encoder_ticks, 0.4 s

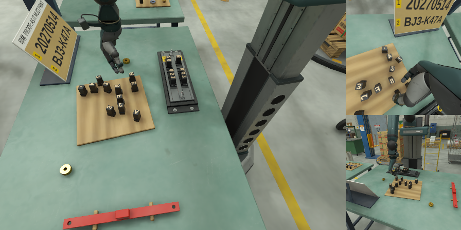R joints 4 64 96 17 63, 543 3 110, -21 55 -81, 34 -73 -59, 23, tips 15 20 124, 15 73 125, 6 43 74. Torso joints 930. Base. Camera 508 550 555, -18 -57 -80, -97 25 4
2093,2780,3144,2242,2760,23,15,20,124,15,73,125,6,43,74,930,0,0,2048

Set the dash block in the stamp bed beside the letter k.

2093,2895,2835,2509,3044,23,15,20,124,15,73,125,6,43,74,930,0,0,2048
